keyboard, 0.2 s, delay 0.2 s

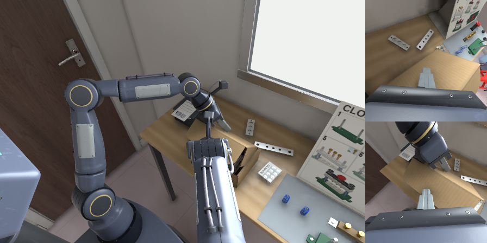R 16 565 403, 1 76 65, 100 -1 -1, 0. L 94 600 500, 56 81 -18, 9 -27 -96, 0. Base. Camera 745, -8 74 67, 99 11 0

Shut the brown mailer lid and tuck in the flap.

R> d5 f15 w6 L> a1 f1 s1
